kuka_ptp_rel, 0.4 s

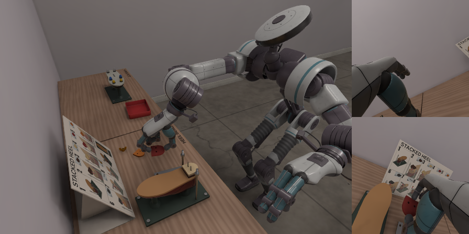R joints 124 5 -72 76 45 -102 78, 879 143 195, 2 -1 -100, 95 -32 2, 28, tips 24 25 136, 25 91 137, 9 56 79. L joints 52 61 18 117 44 -63 24, 743 562 280, 61 9 -78, -78 -11 -62, 119, tips 21 14 152, 30 -130 154, 6 -130 154. Torso joints 288. Base. Camera 1097 730 761, -38 -74 -56, -88 47 -3

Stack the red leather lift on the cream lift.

R: PTP_REL {A1 -0.45, A2 -1.59, A3 0.00, A4 8.20, A5 2.59, A6 2.02, A7 -3.67}
R: GRIP(13.7)
L: PTP_REL {A1 0.18, A2 0.06, A3 -0.18, A4 -0.05, A5 -0.01, A6 -0.02, A7 0.05}
